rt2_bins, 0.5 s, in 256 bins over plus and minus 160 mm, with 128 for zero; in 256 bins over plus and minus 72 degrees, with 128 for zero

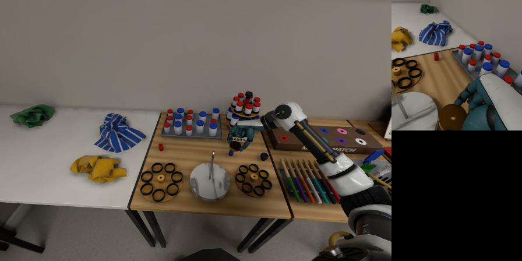R 457 -345 160, -19 46 -87, 93 38 0, 26, tips 15 18 124, 14 72 125, 6 45 63, -10 42 57, -22 41 51. Base. Head -20 39. Camera 99 -35 642, 69 -26 -68, -34 -94 2

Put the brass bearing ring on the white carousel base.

0 118 184 174 128 128 141 227 128 128 128 128 128 128 128 128 128 128 128 128 128 128 128 128 128 128 128 128
